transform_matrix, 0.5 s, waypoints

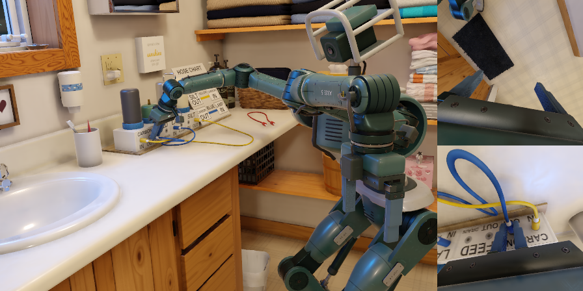R 598 -461 57, 36 -35 -87, 70 72 0, 14. L 354 580 123, 0 0 -100, 0 100 0, 110. Base. Camera 747 1157 442, -23 -94 -26, -97 25 -5
right matrix: -0.623 0.697 0.355 0.598 0.602 0.717 -0.351 -0.461 -0.499 -0.004 -0.867 0.057; gripper: 0.014
left matrix: -1.000 0.000 0.002 0.354 0.000 1.000 0.000 0.580 -0.002 0.000 -1.000 0.123; gripper: 0.110
base: 0.000 0.000 0.000

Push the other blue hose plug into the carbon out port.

right matrix: -0.625 0.692 0.362 0.611 0.597 0.722 -0.350 -0.474 -0.503 -0.002 -0.864 0.057; gripper: 0.000
left matrix: -1.000 0.001 0.002 0.355 0.001 1.000 0.001 0.579 -0.002 0.001 -1.000 0.123
